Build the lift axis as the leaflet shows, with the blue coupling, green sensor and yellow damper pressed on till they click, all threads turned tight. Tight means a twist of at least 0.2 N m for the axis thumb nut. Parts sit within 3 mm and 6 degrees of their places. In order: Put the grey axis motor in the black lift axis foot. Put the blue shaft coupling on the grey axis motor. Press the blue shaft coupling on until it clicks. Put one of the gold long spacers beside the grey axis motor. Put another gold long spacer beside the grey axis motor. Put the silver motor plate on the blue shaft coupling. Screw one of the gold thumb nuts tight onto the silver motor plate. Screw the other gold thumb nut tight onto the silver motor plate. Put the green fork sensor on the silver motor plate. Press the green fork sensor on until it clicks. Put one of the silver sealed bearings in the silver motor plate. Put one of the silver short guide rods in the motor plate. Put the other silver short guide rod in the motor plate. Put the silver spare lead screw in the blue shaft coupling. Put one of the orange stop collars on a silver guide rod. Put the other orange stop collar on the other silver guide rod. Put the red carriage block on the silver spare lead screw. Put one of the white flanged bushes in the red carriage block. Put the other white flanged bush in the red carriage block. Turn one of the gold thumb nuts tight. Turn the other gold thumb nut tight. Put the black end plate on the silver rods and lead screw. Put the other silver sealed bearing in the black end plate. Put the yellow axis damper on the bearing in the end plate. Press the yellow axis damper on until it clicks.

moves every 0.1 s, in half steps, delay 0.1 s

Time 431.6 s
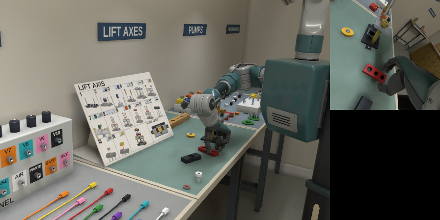C516 R554619546500600500574500568041t515519624i523575626m506575625r490540566l478539560e585555588

R500506498
hold
hold
R501500498t500503500i500497500m500497500
Rt500505500i500495500m500495500
Ri500494500
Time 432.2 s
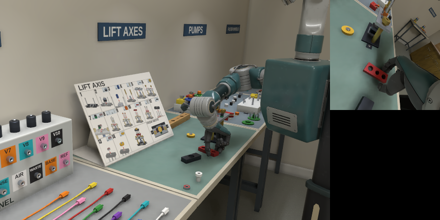C516 R554621546500600500573500568038t515520624i523574626m506573625r490540566l478539560e585556588

Rt500504500i500494500m500495500
Rt500504500i500494500m500495500
Rt500504500i500494500m500495500
Rt499499500i500499500m500495500
Rt500505499i500497499m500499499
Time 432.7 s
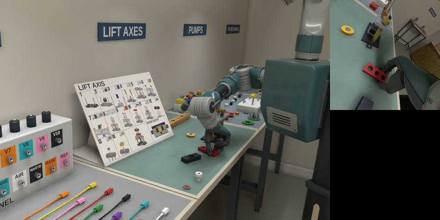C516 R554621546500600500573500568027t515524625i524566626m506566626r490540566l478539560e585556588

Rt501513497i499494498m500496498r500500498l501500498
Rt502521494i499490497m500494497r500500497
Rt502521494m500492497r500500497l501500497
Ri499489497m500491497r500500497
Rr500500497l501500497
Rr500500497
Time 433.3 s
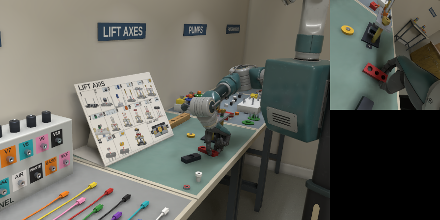C516 R554621546500600500573500568025t515526624i524566626m507566625r490540563l479539557e585556588

Rr500500497l500500498
Rt502519495r500501497l500500498
R500492498t502517495i498491497m499492497l500500498
R500478500500496500500t502515496i498492498m499493498r500501498l500501498
R504442509500474500500t502514497m499494498e506440515
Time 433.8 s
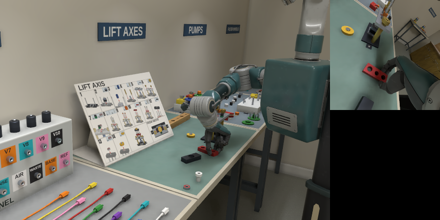C516 R554620546500600500573500568025t515526624i524566625m506566625r490541558l479539553e585556588

R508408523500448500500i499492498r499501498
R512392540500432500500t501513497l500501499e533356527
R515396554500428500500i499492498m500495498r500501499e558330527
R516402564500430500500t501513497r500502499l500501499e583324519
R517408570500430500500t501512497i499493498e611346518
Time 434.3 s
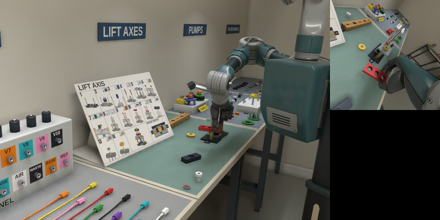C516 R556597555500600500532500595025t516526624i523566626m506566625r490542556l478541551e591528593

R518412574500430500500e636390527
R518414576500430500500e658440540
R517416578500428500500e668478539
R516416581500428500500e673510536
R516418583502428500500e669532527
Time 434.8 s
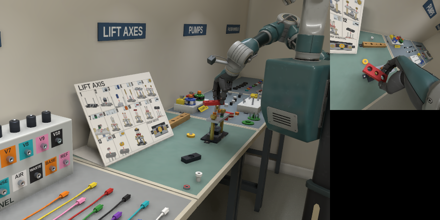C516 R561574575500600499470501595025t516525624i523566626m506566625r490543556l478541551e627504600

R514422583500430500500e656542514
R515424585500428500500e636542500
R514428583500430502500
R513446571502442501500
R508468551502458501500
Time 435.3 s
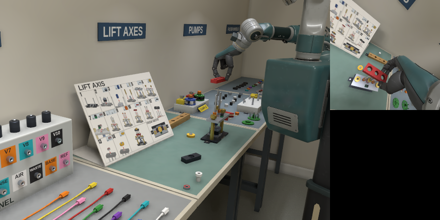C516 R565555598500600499421501561025t516525624i523566626m506566625r490543556l478541551e663513603

R502486526502476500500
hold
hold
hold
hold
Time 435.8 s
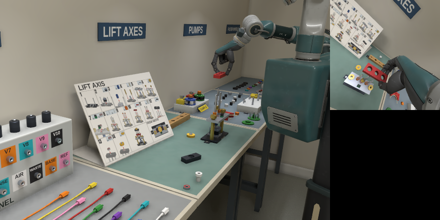C516 R566552603500600500412500548025t516525624i523566626m506566625r490543556l478541551e668517603

hold
hold
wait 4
R499520496494498501500t500515496i499492498
R497540497490496502500t500520494i499490497m500492497
R498552499488496503500i499489497
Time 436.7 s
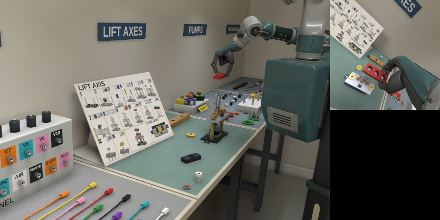C516 R566555603500600498412501548025t515526624i523566626m506566625r490543556l478541551e669517603

R498548499490496502500t502521494m500491497
R499536496494498501500
R499522496
R499512496e504500499
R500510498
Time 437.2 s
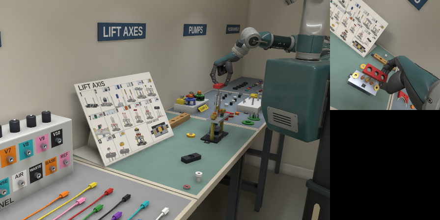C516 R565565603499600492411503546024t515526624i524566626m507566625r490543556l478541551e670523604

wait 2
R499498496
hold
R499500496
R499504496500500498500
R499508496
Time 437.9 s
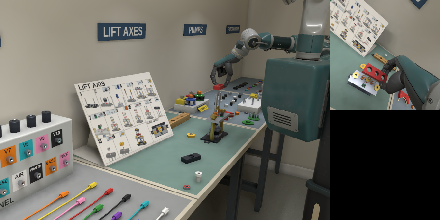C516 R565566603499600492411503546024t515526624i524566626m507566625r490543556l478541551e670523604

R499510496t504521494
R499510496
R501508498
R502506500
R502506500
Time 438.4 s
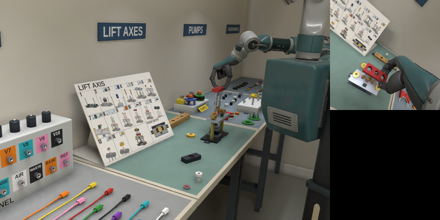C516 R565569603500600492411503546024t516526624i524566626m507566625r490543556l478541551e670524604

R502506500
R501506498
R501506496
R499508496
R500508498
